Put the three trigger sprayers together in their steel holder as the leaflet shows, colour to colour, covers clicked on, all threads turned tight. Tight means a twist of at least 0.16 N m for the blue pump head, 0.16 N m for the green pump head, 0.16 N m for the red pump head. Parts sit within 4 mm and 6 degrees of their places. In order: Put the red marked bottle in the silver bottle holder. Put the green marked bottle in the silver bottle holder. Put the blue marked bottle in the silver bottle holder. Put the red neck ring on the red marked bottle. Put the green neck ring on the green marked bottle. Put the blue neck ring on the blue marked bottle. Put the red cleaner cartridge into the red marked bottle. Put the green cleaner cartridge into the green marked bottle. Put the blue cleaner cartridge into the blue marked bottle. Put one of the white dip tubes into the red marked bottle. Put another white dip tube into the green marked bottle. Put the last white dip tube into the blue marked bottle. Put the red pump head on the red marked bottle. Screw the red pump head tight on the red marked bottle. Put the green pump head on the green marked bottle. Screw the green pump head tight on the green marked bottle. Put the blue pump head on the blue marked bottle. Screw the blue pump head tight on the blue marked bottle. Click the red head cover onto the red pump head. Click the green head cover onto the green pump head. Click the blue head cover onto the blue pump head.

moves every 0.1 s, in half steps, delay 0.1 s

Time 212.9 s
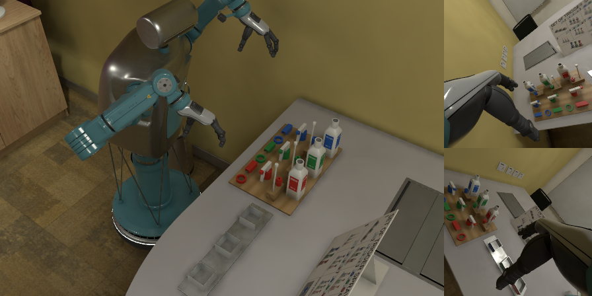C544 R479731504500600500596500473096t515488623i521606624m504606625e396717487 L523708590500600500404500527096t515512623i521394624m504394625e502684666

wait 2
R500502500 L500502500
Re498498498 Le502494502
hold
R500500500e499494496 Le499488504
Re499494496 Le501486506
Re497492495 Le501482506
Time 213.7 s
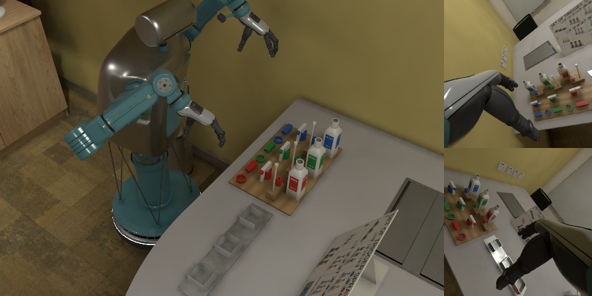C544 R479731504500600500596500473096t515488623i521606624m504606625e396716486 L523708590500600500404500527096t515512623i521394624m504394625e502683667

Re497492493 L500502500e501482506
Re499494494 Le501478506
Re499494494 Le498478508
R500502500e501498494 Le498476508
Re504504493 Le501476506
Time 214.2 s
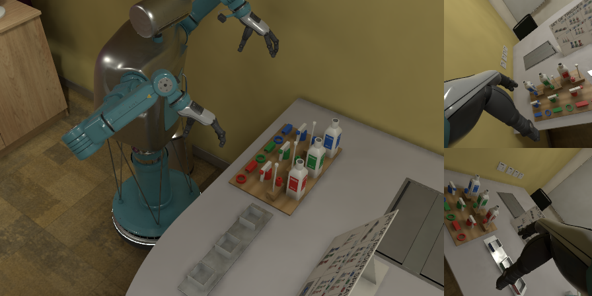C544 R479731504500600500596500473096t515488623i521606624m504606625e395714485 L523708590500600500404500527096t515512623i521394624m504394625e502677669

Re512516490 Le501472506
Re529538489 L500502500e499472506
Re534546493 Le499474506
Re522532500 Le499476504
Re509514506 Le499476504
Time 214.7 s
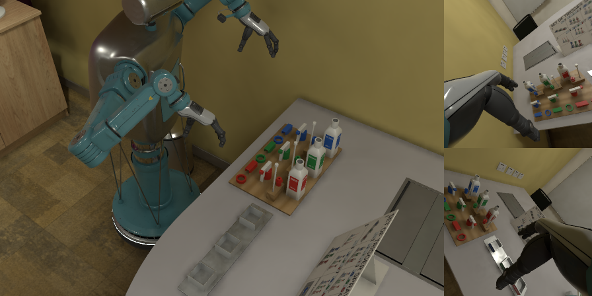C544 R479731504500600500596500473096t515488623i521606624m504606625e400721482 L523708590500600500404500527096t515512623i521394624m504394625e502670670

Re501504506 Le499474504
Re496500507 Le500474502
Re494498509 Le500476502
Re494496511 Le500476502
Re492494511 L500500500e500474500
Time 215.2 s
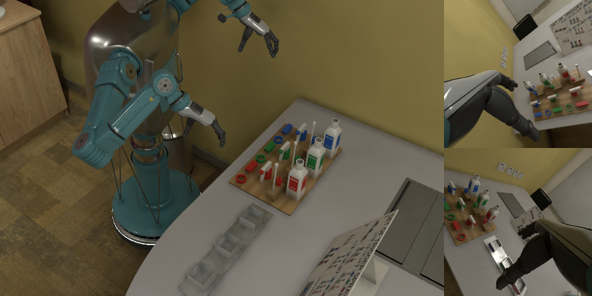C544 R479731504500600500596500473096t515488623i521606624m504606625e401723484 L523708590500600500404500527096t515512623i521394624m504394625e502663671

R500498500e489492512 Le500474500
Re487490512 Le500474500
Re487488512 L500500500e500474500
Re488490510 Le500478500
Re490492508 Le500482500
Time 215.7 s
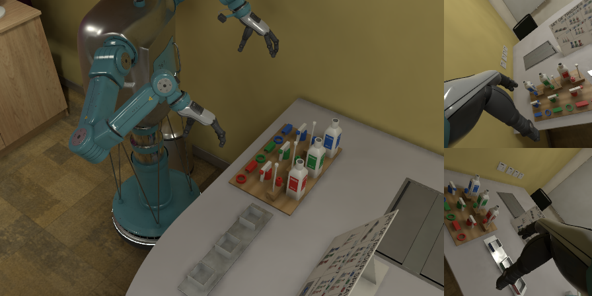C544 R479731504500600500596500473096t515488623i521606624m504606625e398720487 L523708590500600500404500527096t515512623i521394624m504394625e502656671

Re493492507 L500498500e500486500
R500498500e495492505 Le500490500
Re495494503
R500498500
hold
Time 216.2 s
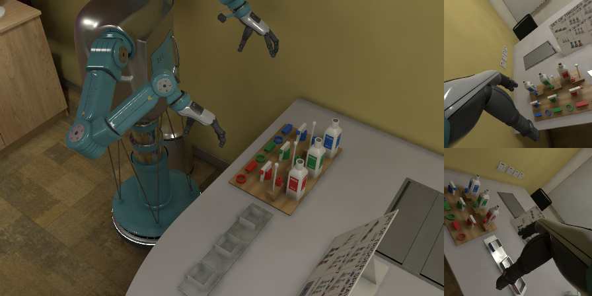C544 R479731504500600500596500473096t515488623i521606624m504606625e396718489 L523708590500600500404500527096t515512623i521394624m504394625e502653671

hold
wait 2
L498500500
L495504497500502502500
L489510494499504504500
L482516490500508508500e511516496
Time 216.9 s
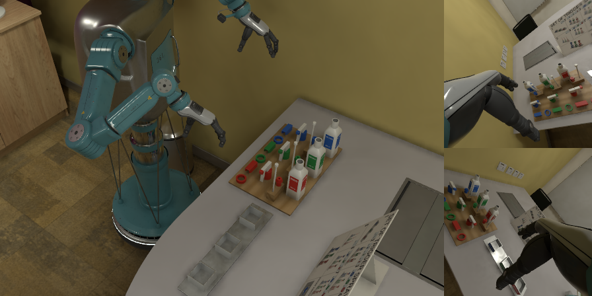C544 R479731504500600500596500473096t515488623i521606624m504606625e396718489 L523708590499600500404500528096t515512623i521394624m504394625e502653671

L476522487500510510500e515526495
L470528486498510512500e515530495
L465532483497512514500e517538495
L459532481496516518500e519546496
L453534480496518520500e520552494
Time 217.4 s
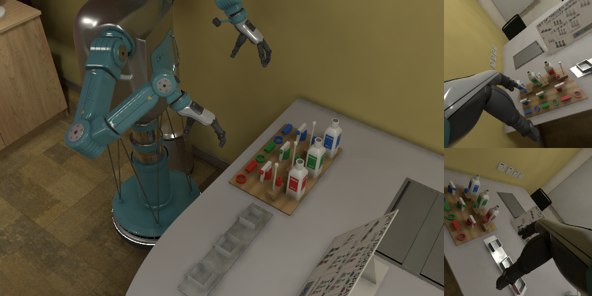C544 R479731504500600500596500473096t515488623i521606624m504606625e396718489 L515715587490599499407491536096t515512623i521394624m504394625e505660669

L449534480494518521500e520560494
L443532478493520523500e518564491
L440532482491520525500e517572497
L438528481489520526500e513578495
L436524483488520528500e511586498
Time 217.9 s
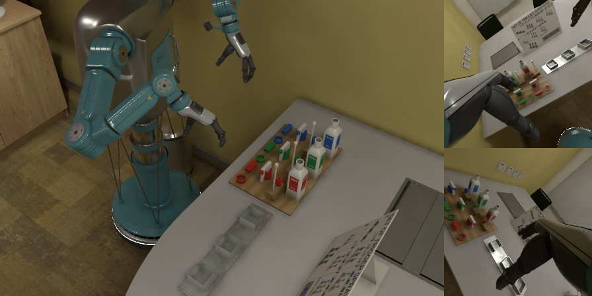C544 R479731504500600500596500473096t515488623i521606624m504606625e396718489 L500723581470595497418476552096t515512623i521394624m504394625e510676668

L436520485486520530500e505592497
L439516488482518529500e500598502
L443510490480516531500e493600503
L448506496480516531500e485602505
L453504499478514530500e476604507
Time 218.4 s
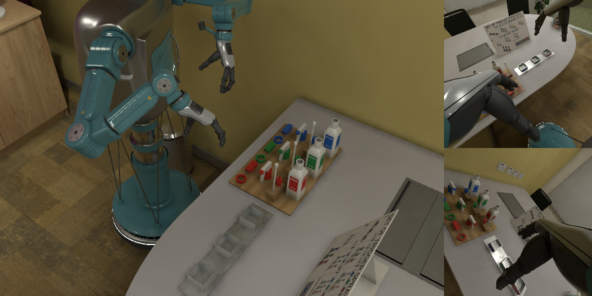C544 R479731504500600500596500473096t515488623i521606624m504606625e396718489 L483728577445583492437466569096t515512623i521394624m504394625e511700667

L461500502475510532500e467608510
L470500506475506532500e461606512
L480500510476502530500e452602517
L487502514476498530500e443598519
L494506519476494528500e432596521
